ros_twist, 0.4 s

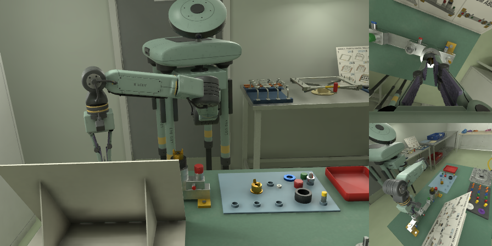R 565 -453 1005, 0 0 -100, 0 -100 0, 14. Base. Camera 1548 -450 1425, -92 24 -32, 27 96 -5

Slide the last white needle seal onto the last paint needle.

twist: {linear: {x: 0.000, y: 0.000, z: 0.047}, angular: {x: 0.00, y: 0.00, z: 0.00}}
gripper: {position: 0.015}
cmd_vel: {linear: {x: 0.000, y: 0.000}, angular: {z: 0.000}}
